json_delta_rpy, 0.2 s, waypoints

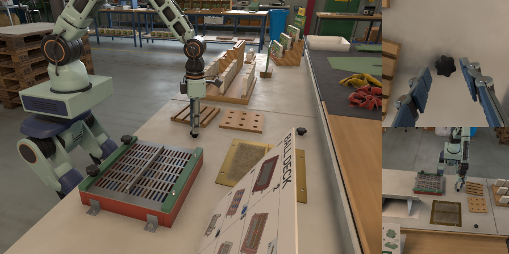R 500 69 52, 0 0 -100, 45 -89 0, 48. Base. Camera 767 -768 500, -28 84 -46, 95 32 0

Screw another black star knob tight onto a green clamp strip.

{"arm": {"position": {"x": 0.0, "y": 0.0, "z": -20.0}, "rotation": {"roll": 0.0, "pitch": -0.3, "yaw": 0.2}}}
